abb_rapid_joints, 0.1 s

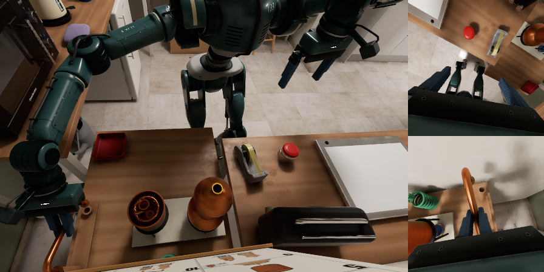R joints 67 76 -71 54 94 -50 -12, 522 -685 183, 55 -14 -83, -23 -97 1, 13. L joints 122 11 -94 82 -59 97 -107, 416 -11 420, 0 0 -100, 0 -100 0, 110. Torso joints 404. Base. Camera 688 -442 732, -48 29 -83, 37 92 10
T_ROB_R: MoveAbsJ [67.1,75.6,-71.5,54.0,93.7,-49.9,-11.9], vmax, fine, tool0;
T_ROB_R: g_MoveTo 13.1;
T_ROB_L: MoveAbsJ [122.5,10.6,-93.7,82.4,-58.6,96.5,-107.5], vmax, fine, tool0;
T_ROB_L: g_MoveTo 110.0;
Set_torso [404.4];
Set_base [0.0,0.0,0.0];

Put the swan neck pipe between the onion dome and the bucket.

T_ROB_R: MoveAbsJ [67.7,76.0,-69.1,54.6,98.4,-53.8,-22.4], vmax, fine, tool0;
T_ROB_R: g_MoveTo 7.9;
T_ROB_L: MoveAbsJ [122.5,10.7,-93.7,82.5,-58.6,96.5,-107.5], vmax, fine, tool0;
Set_base [-0.1,-0.1,0.0];
